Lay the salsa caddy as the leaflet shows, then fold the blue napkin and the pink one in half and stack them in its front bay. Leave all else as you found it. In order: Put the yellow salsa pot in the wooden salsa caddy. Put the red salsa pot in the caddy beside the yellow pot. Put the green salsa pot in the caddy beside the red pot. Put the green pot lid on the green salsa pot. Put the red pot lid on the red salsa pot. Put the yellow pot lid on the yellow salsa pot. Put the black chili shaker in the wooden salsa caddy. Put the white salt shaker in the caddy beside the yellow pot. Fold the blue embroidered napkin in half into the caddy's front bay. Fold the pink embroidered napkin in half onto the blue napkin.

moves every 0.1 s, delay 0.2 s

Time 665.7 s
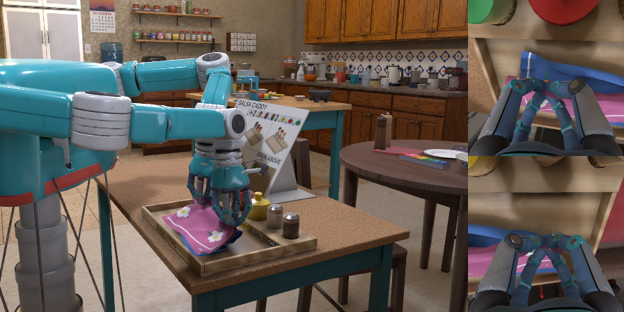C513 R501590475507599486471489405005t500489621i508500620m500508620r494500619e446528432 L484589511493599514595511472003t500509621i508500620m500492620r493500620e487511572

R501501503500504500500 L507505504500504500500
R501500502500503500500 L505503503500503500500
L502501502
L500500501
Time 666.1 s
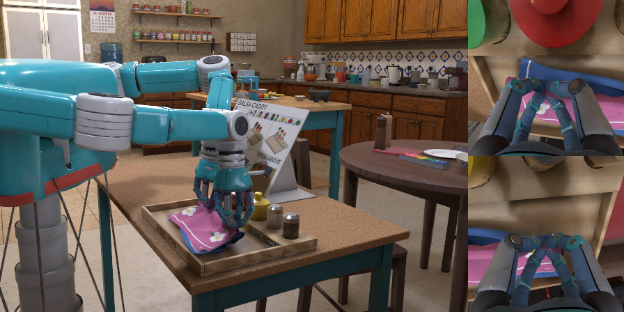C513 R502591476506599486465488407005t500489621i508500620m500508620r494500619e446529434 L488592513493599514593511466003t500509621i508500620m500492620r493500620e487513573

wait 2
R500499500
Rr520500485 Li475500482
Rt500511493i485500490m500485490r513500491 Lt500490493i483500488m500516489r515500490
Rt500499499i500500499m500501499r497500500 Lt500503499i499500498m500500498r499500499
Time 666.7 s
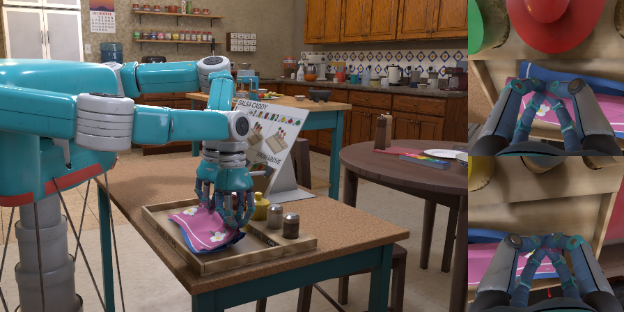C513 R503591476506599486465489407005t500489621i508500620m500508620r494500619e446529434 L488592513493599514593511466003t500509621i508500621m500492620r493500620e487513573

Rt500490502i512500503m500512503r485500504 Lt500512502i512500502m500488502r487500503
Rt500489502i514500503m500514503r483500504 Lt500513503i514500503m500486503r485500504
Ri513500503m500513503r485500504 Lt500511503i513500503m500486504r486500504
Ri506500501m500506502r493500502 Lt500504501i506500502m500493502r494500502
Rr498500500 Li502500500m500498500r498500500
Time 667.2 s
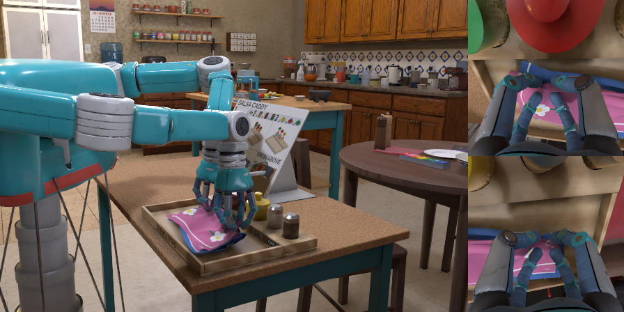C513 R503591476506599486465489407027t500479623i520500623m500520623r480500623e446529434 L488592513493599514593511466028t500521623i520500623m500480623r480500623e487513573

L499498500
R499496501r501500500 L499495500
R499493501 L499491500
R499487501 L500486500
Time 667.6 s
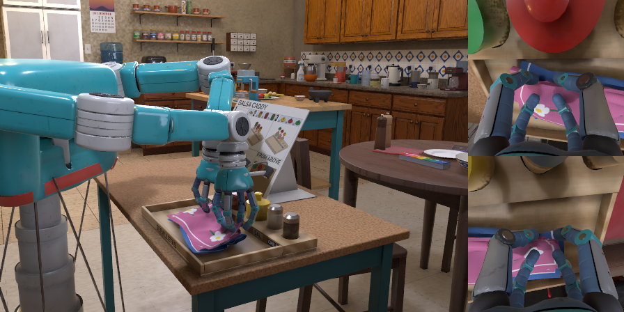C513 R503591476506599486465489407030t500478623i522500623m500522624r478500623e446528434 L488591513493599514593511466031t500522623i522500623m500478623r478500623e487513573

R499482500 L500480500
R499476500 L499472500
R498471500 L497467501
R497466498500499500500 L492462502
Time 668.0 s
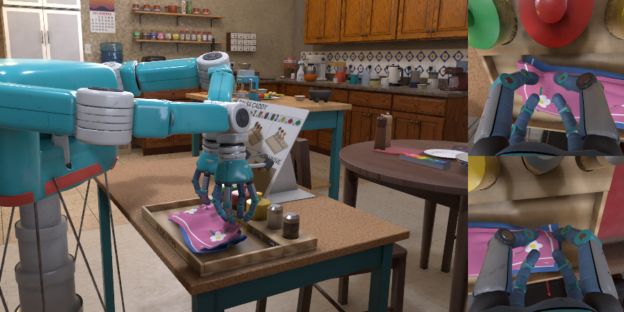C513 R502584476506599486465489407030t500478623i522500623m500522624r479500623e447525433 L488583513493599514593511466031t500522623i522500623m500478623r478500623e486509574

R494463495500498500500 L485459502500499500500
R491462490500498500500 L475462502500498500500e494473506
R487466485500498500500 L467468504500497500500
R485472483500497500500 L466475504500497500500
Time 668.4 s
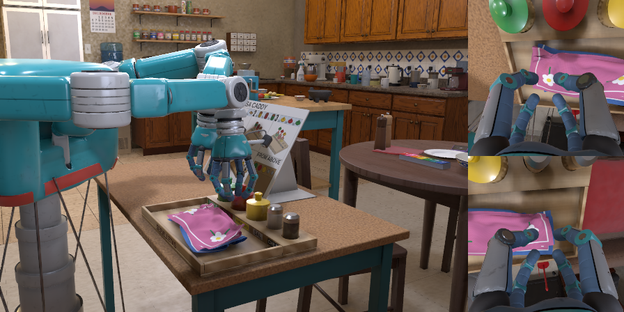C513 R500569474506599486467489406030t500478623i522500623m500522624r479500623e446516429 L482568514493599514594511467031t500522623i522500623m500478623r478500623e484498577

R486478484 L469481504500497500500
R488483486500498500500 L475486503
R490487489500498500500 L480489503500498501500
R494492493 L489493501
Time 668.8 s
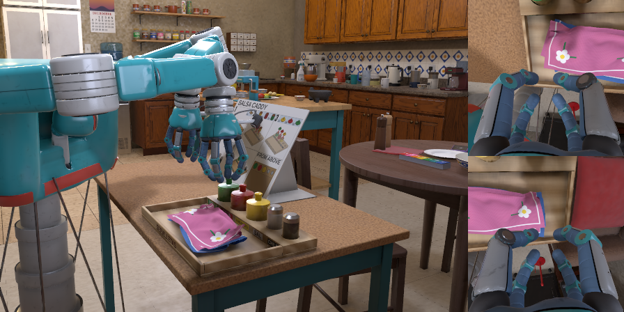C513 R495560467507599486470489405030t500478623i522500623m500522624r479500623e443511420 L469559515493599513595511471031t500522623i522500623m500478623r478500623e482492578

L496497501500500500500
hold
R499499501
hold
